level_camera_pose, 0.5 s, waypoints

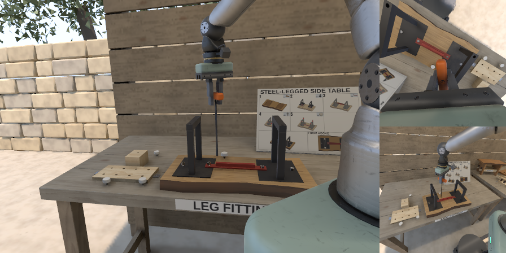R 79 94 775, 1 100 0, -93 1 -37, 19. Camera 355, -1 22 98, 100 4 0
R520523444501600500407501463019

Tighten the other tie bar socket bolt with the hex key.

R513529444500600500416500446010
